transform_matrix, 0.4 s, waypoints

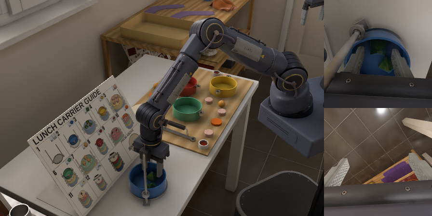R 403 -305 279, 0 0 -100, 0 100 0, 110. L 94 722 57, 0 0 -100, -88 -47 0, 50. Base. Camera -680 1099 918, 72 -39 -58, -48 -88 -1
right matrix: -1.000 0.000 -0.002 0.403 0.000 1.000 -0.001 -0.305 0.002 -0.001 -1.000 0.279; gripper: 0.110
left matrix: 0.472 -0.882 -0.002 0.094 -0.882 -0.472 0.002 0.722 -0.003 0.001 -1.000 0.057; gripper: 0.050
base: 0.000 0.000 0.000

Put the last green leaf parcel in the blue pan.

right matrix: -1.000 0.000 -0.002 0.403 0.000 1.000 0.000 -0.305 0.002 0.000 -1.000 0.279
left matrix: 0.472 -0.882 -0.003 0.095 -0.882 -0.472 0.001 0.721 -0.002 0.003 -1.000 0.201
